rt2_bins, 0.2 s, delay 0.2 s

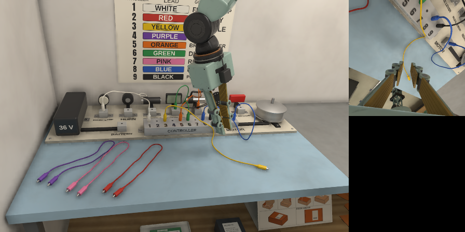R 579 462 977, -8 -32 -95, 56 -80 22, 27. Base. Camera -120 771 1414, 86 -17 -49, -16 -99 6

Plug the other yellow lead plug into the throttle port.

0 112 106 127 115 152 139 217 128 128 128
